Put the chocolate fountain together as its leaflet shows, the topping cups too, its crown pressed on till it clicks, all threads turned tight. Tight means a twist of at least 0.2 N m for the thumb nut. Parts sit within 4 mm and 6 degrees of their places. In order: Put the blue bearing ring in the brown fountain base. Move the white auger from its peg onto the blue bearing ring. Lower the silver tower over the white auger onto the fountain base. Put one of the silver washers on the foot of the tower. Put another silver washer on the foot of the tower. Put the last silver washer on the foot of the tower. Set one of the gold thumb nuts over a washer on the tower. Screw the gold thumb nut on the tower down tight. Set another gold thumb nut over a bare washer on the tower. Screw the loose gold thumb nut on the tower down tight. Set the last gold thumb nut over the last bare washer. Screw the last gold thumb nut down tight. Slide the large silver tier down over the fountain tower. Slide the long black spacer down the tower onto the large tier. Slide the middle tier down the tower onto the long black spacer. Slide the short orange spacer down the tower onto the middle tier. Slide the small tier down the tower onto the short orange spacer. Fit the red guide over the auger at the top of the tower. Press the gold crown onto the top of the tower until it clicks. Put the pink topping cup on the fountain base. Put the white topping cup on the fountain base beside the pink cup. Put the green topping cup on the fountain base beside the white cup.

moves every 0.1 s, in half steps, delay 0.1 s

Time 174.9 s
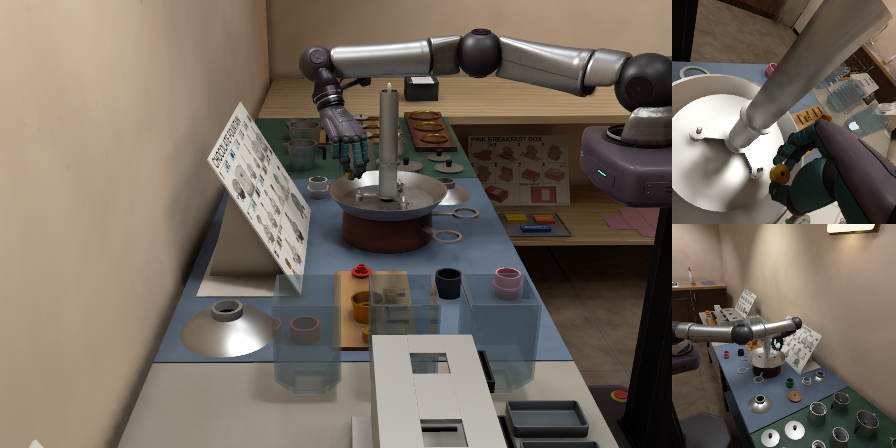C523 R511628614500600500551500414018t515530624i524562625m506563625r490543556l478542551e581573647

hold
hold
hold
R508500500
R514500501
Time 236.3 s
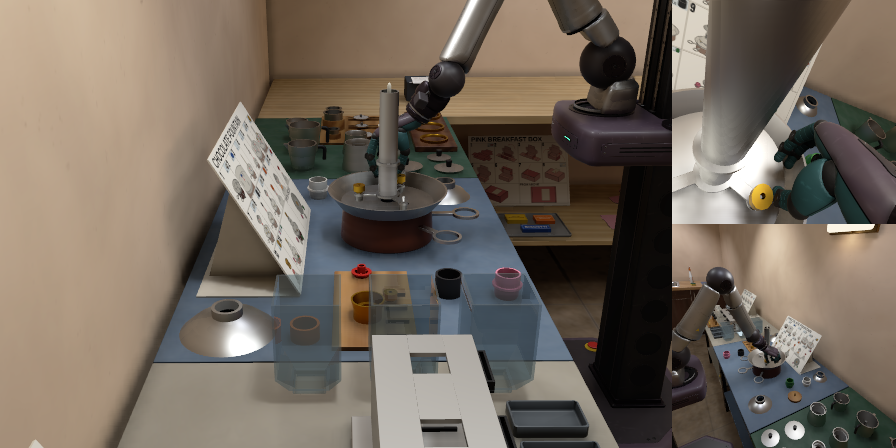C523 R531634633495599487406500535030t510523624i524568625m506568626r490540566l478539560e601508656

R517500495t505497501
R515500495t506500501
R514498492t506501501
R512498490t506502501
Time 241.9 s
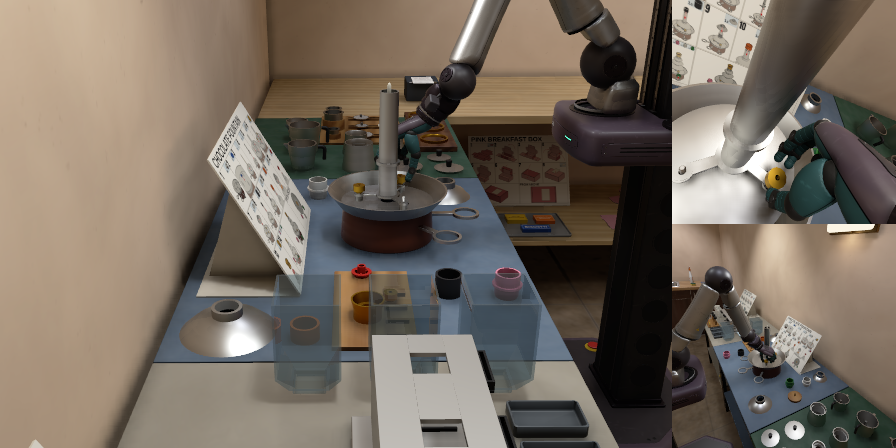C523 R536635629495599487406500535031t516522625i524568625m506568626r490540566l478539560e601508655

R490498490
R487498493t501509499
R485498495t500509499
R484498499
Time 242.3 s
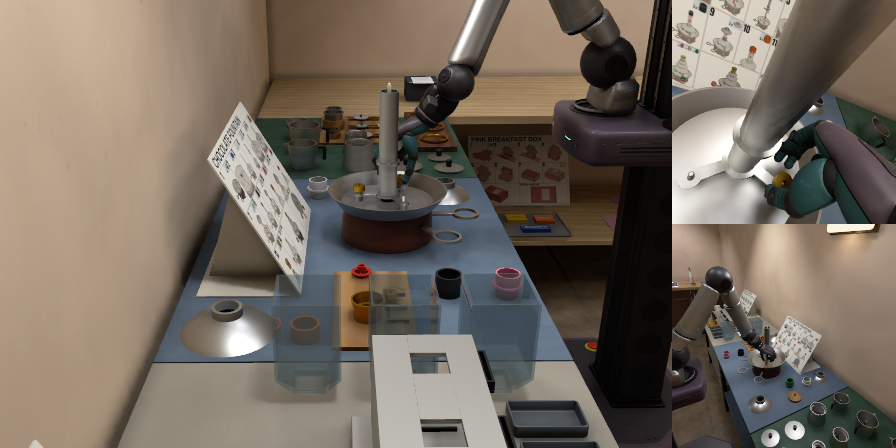C523 R534635626495599486406500535028t519525625i524568625m506568626r490540566l478539560e600508653

R486498501t498508499
R485498505t497507498
R484498507t496505498
R486498512
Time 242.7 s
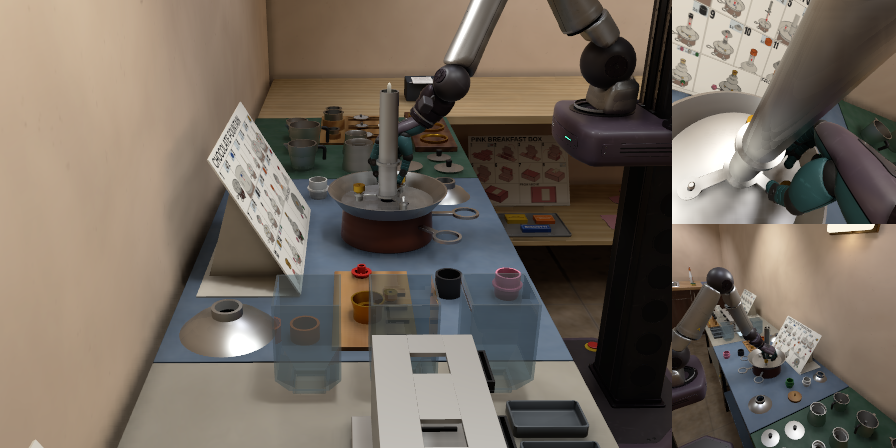C523 R532635626495599486406500535024t519529624i524568625m506568626r490540566l478539560e599509652

R487498514t495502499
R489498516
R490498519t494500500
R492500519t494499500
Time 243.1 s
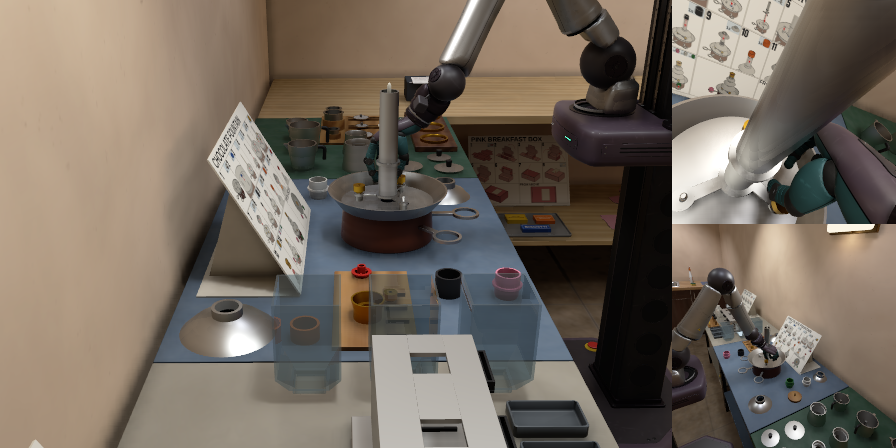C523 R529635627495599486406500535023t518530623i524568625m506568626r490540566l478539560e599509653

R496500522t493498500
R500500522t493497500
R502500523t493496501
R506502522t493494501
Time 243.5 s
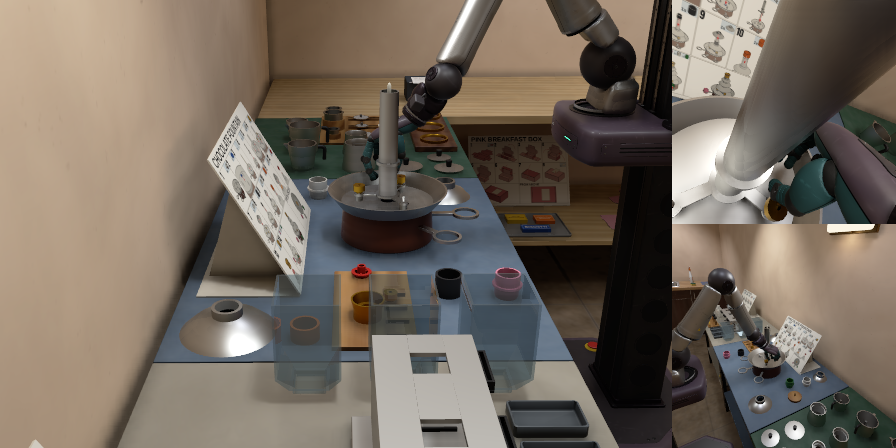C523 R528634629495599486406500535021t516532623i524568625m506568626r490540566l478539560e599509654

R508502520t493493501
R513502519t494491501
R515502515t495490501
R516502513t497489501
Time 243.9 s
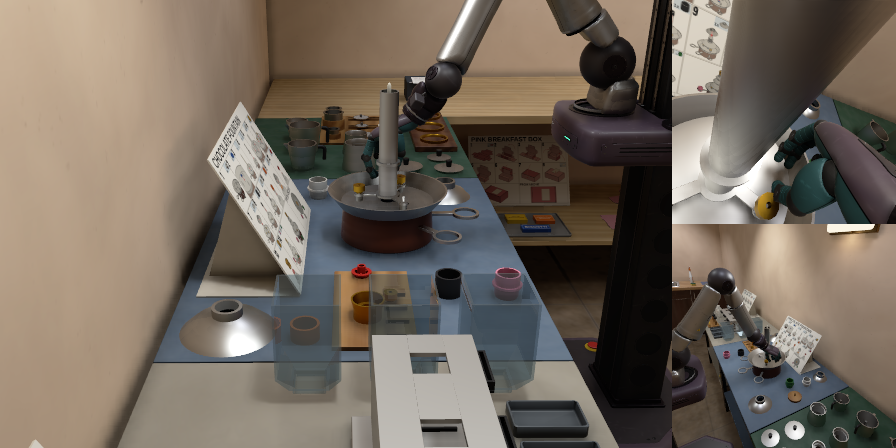C523 R529634632495599487406500535023t511530623i524568625m506568626r490540566l478539560e599509655

R517502509t499489502
R519502506t501489502
R520500504t502491502
R518500499t504493501
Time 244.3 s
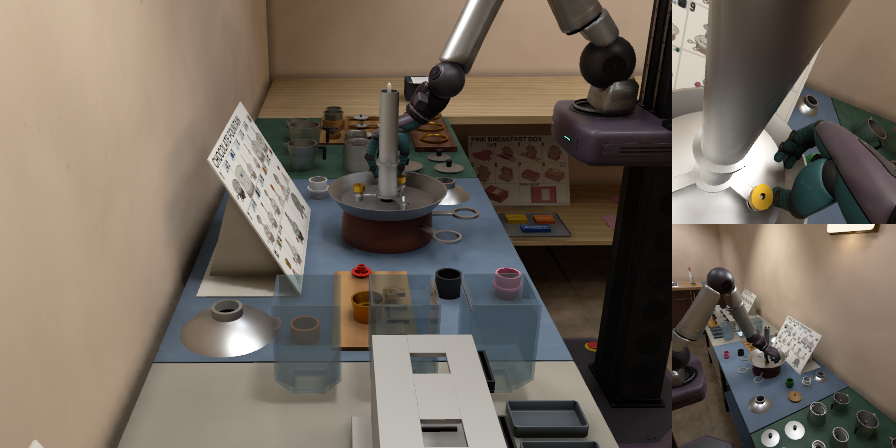C523 R532635633495599487406500535030t509523625i524568625m506568626r490540566l478539560e600508656

R517498497t505496501
R515500495t506499500
R516500493t506500500
R514500490t506501500
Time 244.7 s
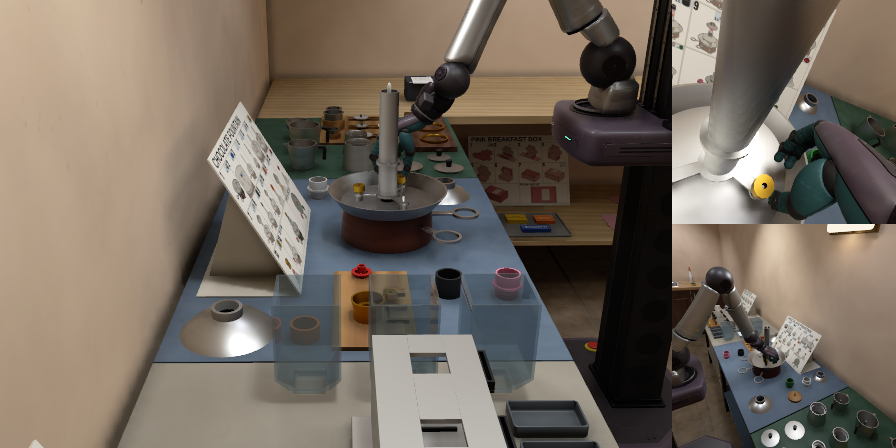C523 R534635633495599487406500535032t511521625i524568625m506568626r490540566l478539560e601508656

R512498488t507501500
R511498486t507502500
R507498485t507503500
R503498484
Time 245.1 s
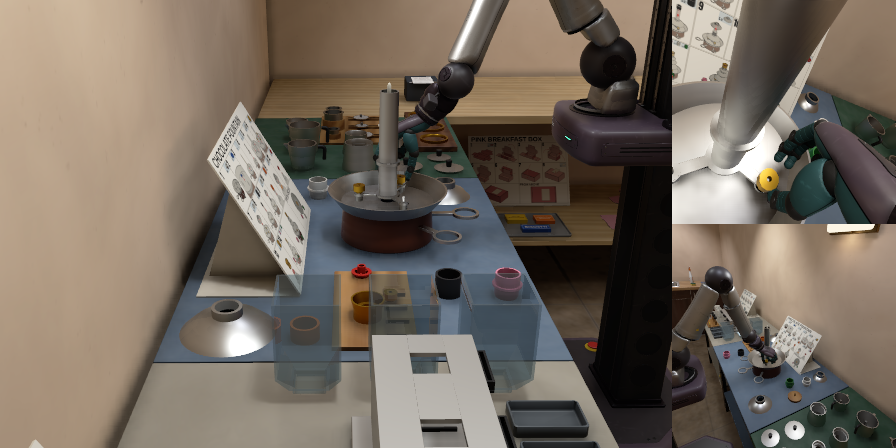C523 R536635631495599487406500535032t514521625i524568625m506568626r490540566l478539560e601507656

R501498484t506504499
R499500486t505506499
Rt505507499
Rt504507499
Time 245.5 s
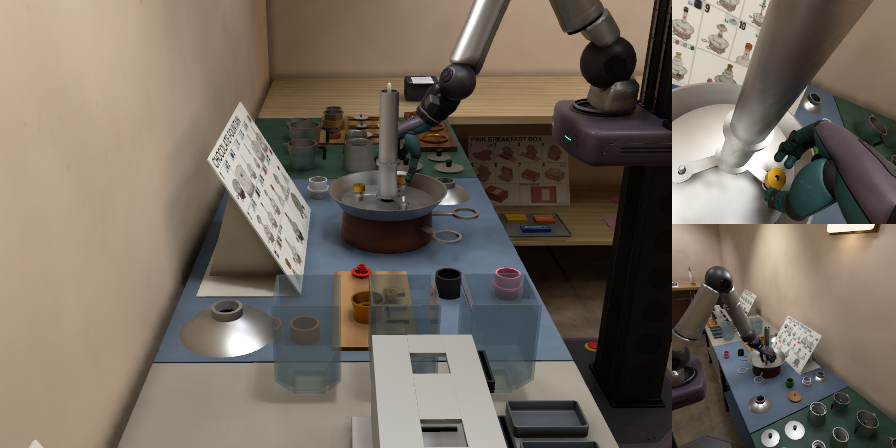C523 R536635629495599487406500535032t516521625i524568625m506568626r490540566l478539560e601508655

Rt503508499
Rt502508499
Rt501509499
Rt500509499
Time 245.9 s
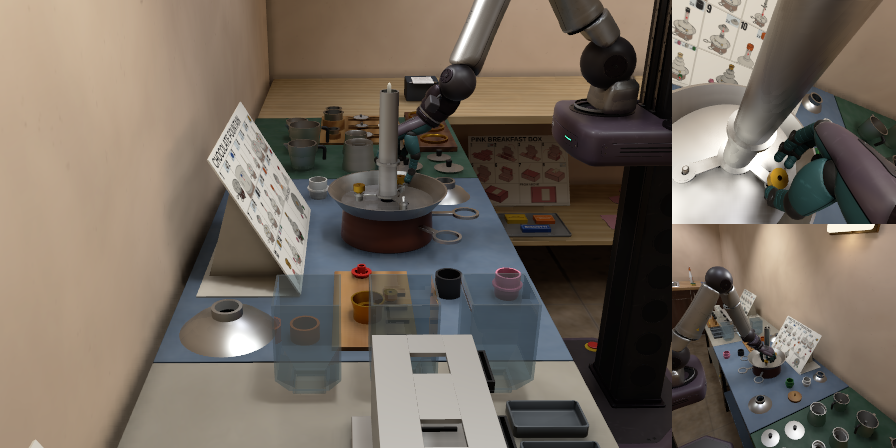C523 R536635628495599487406500535030t518523625i524568625m506568626r490540566l478539560e601508654

hold
Rt500510498
R498498502t500510498
R496498497t499510498
R493498497t499510498
R491498496t500510498
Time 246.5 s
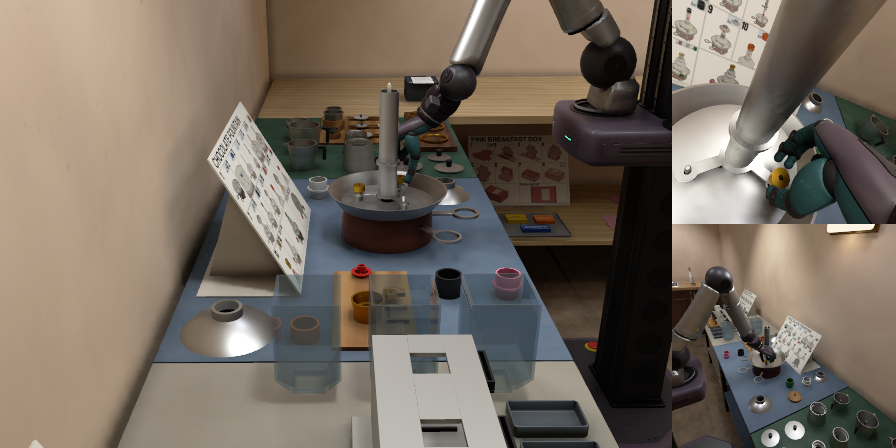C523 R536635628496599486406500535029t515524625i524568625m506568626r490540566l478539560e601508654

R488498498t501511498
R488498498
R486498499
R486498501t500511497
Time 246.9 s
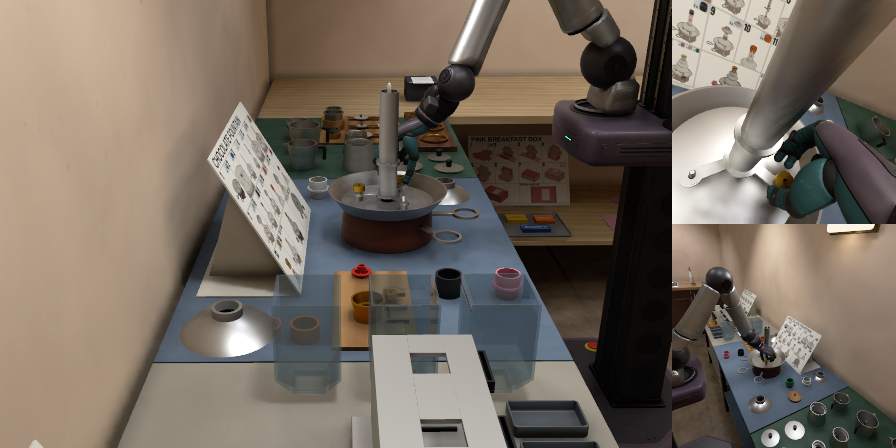C523 R535635626496599486406501535028t516525625i524568625m506568626r490540566l478539560e600508654

R487498504t500511497
R489498504
R489496506t498509498
R488496508t497507498
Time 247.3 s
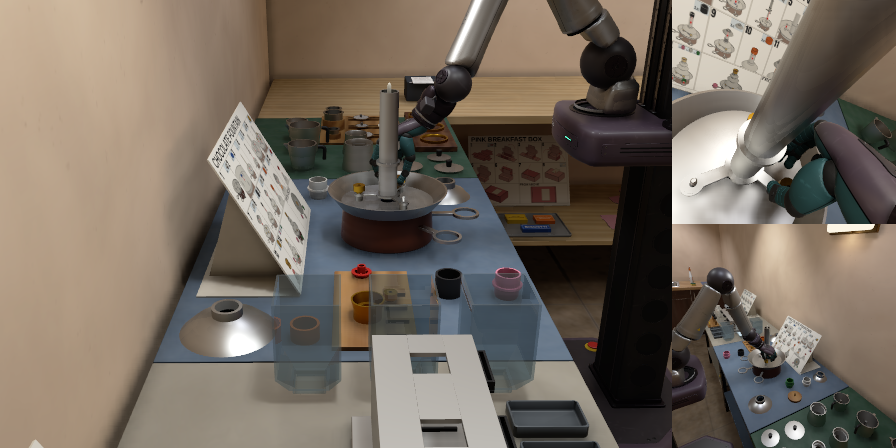C523 R533635625495599486406500535024t518529624i524568625m506568626r490540566l478539560e599509653

R488498508t496505499
R490498510t495503499
R492498511t494501500
R492498511t494499500
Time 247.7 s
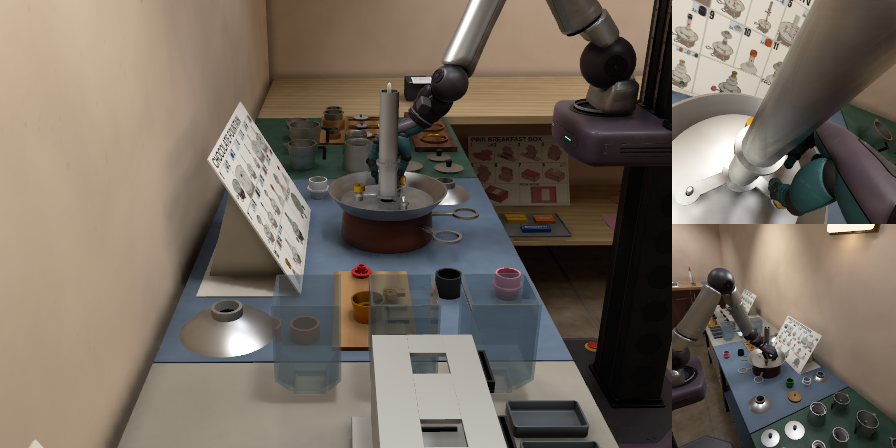C523 R531635626495599486406500535021t517532623i524568625m506568626r490540566l478539560e599509653

R492500513t494498500
R493500515t494498500
R493500517t494498500
R495500517t494498500
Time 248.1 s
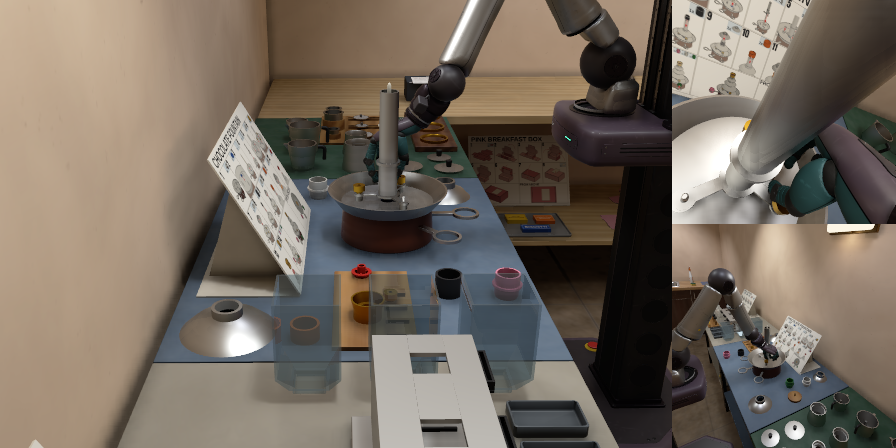C523 R530635626495599486406500535023t517530624i524568625m506568626r490540566l478539560e598509653

R497500518t493497500
R499500518t493496500
R501500518
R503502519t492495501
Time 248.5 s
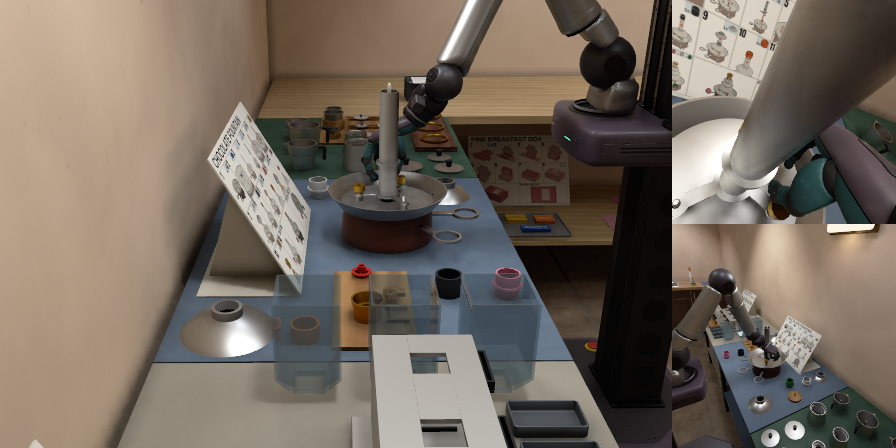C523 R528635628495599486406500535023t517530624i524568625m506568626r490540566l478539560e598510654

R503502519t492494501
R505502517t492493501
R507502518t492491501
R509502516t493490501
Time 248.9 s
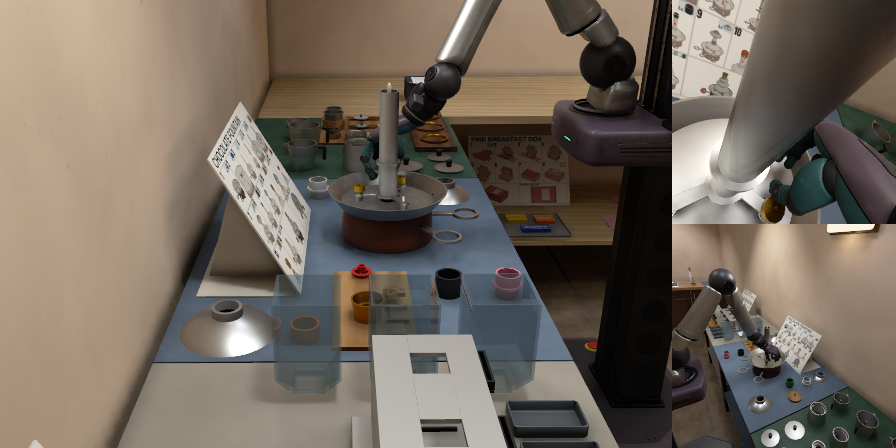C523 R528634630495599486406500535022t515531624i524568625m506568626r490540566l478539560e598509655

R510502514t494489501
R510502512t495488501
R512502510t497487501
R513502508t498487501
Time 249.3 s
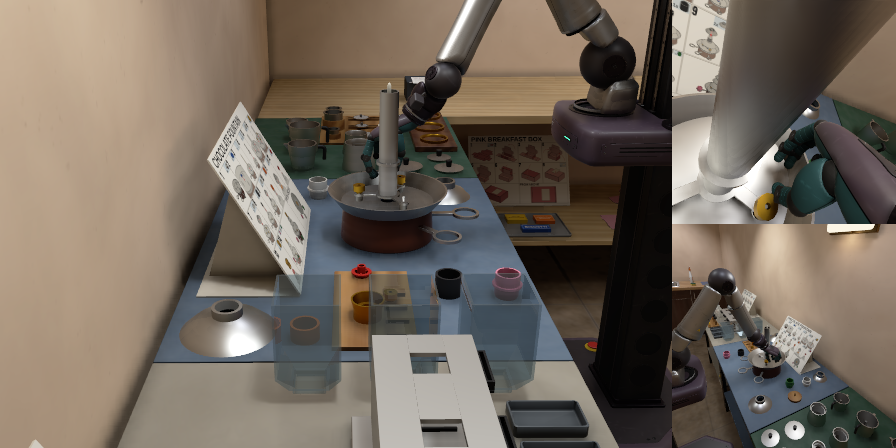C523 R529635632495599487406500535024t511529624i524568625m506568626r490540566l478539560e599509656

R515502507t500487501
R515502505t501488501
R516502503t502488501
R516502501t503489501
